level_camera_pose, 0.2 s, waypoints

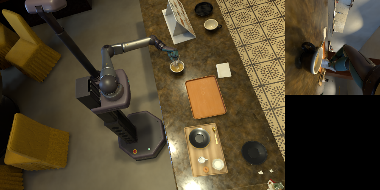R -55 1415 927, 20 51 -84, 98 -16 14, 0, tips 16 38 126, 17 54 126, 6 44 68, -10 42 61, -22 40 55. Base. Camera 1532, -19 89 42, 98 21 0
R486854482520551416598484514000t500500500i500500500m500500500r500500500l500500500 B500500500

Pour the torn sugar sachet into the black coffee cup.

Rt500511497i501490497l500501499
